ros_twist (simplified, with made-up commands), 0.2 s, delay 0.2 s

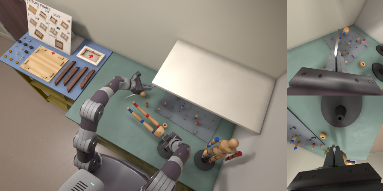R 383 -116 124, 31 53 -79, -95 25 -21, 7. L 603 102 171, 55 -63 -55, -73 -68 6, 7. Base. Camera 57 -154 1284, 39 21 -90, 49 -87 0

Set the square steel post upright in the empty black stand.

right_twist: {linear: {x: 0.000, y: 0.000, z: 0.000}, angular: {x: 0.00, y: 0.00, z: 0.00}}
right_gripper: {position: 0.000}
left_twist: {linear: {x: -0.127, y: 0.133, z: -0.032}, angular: {x: 0.07, y: -0.01, z: 0.48}}
left_gripper: {position: 0.000}
cmd_vel: {linear: {x: 0.000, y: 0.000}, angular: {z: 0.00}}
